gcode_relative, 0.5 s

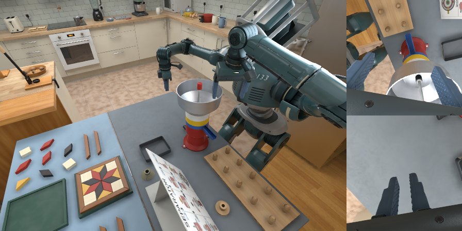R 371 -360 243, 0 0 -100, 26 97 0, 18. L 329 85 425, -3 -8 -100, 87 -50 1, 90. Base. Camera 751 469 779, -35 -69 -64, -88 47 -4

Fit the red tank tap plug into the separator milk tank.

T2 G91 G1 X-0.4 Y58.8 Z-6.4 A3.9 B-2.3 C-0.1 S89.8
